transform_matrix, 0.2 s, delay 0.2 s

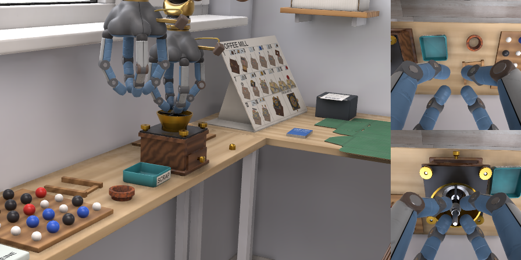R 560 73 157, 0 0 -100, 78 63 0, 24, tips 0 -22 179, 22 0 179, 0 22 179, -22 0 179. L 575 282 229, 0 0 -100, -62 79 0, 31, tips 0 25 178, 25 0 178, 0 -25 179, -25 0 179. Camera 7 1529 461, 32 -92 -23, -94 -33 4
right matrix: -0.627 0.779 0.005 0.560 0.779 0.627 -0.002 0.073 -0.005 0.002 -1.000 0.157; gripper: 0.024; thumb: 0.000 -0.022 0.179; index: 0.022 0.000 0.179; middle: 0.000 0.022 0.179; ring: -0.022 0.000 0.179
left matrix: -0.786 -0.618 0.002 0.575 -0.618 0.786 -0.001 0.282 -0.001 -0.002 -1.000 0.229; gripper: 0.031; thumb: 0.000 0.025 0.178; index: 0.025 0.000 0.178; middle: 0.000 -0.025 0.179; ring: -0.025 0.000 0.179

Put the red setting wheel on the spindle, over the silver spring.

right matrix: -0.627 0.779 0.005 0.561 0.779 0.627 -0.002 0.072 -0.004 0.003 -1.000 0.193; gripper: 0.025; thumb: 0.000 -0.023 0.179; index: 0.024 0.000 0.179; middle: 0.000 0.024 0.179; ring: -0.023 0.000 0.179
left matrix: -0.786 -0.618 0.003 0.576 -0.618 0.786 -0.001 0.282 -0.001 -0.002 -1.000 0.229; index: 0.026 0.000 0.178; ring: -0.025 0.000 0.178
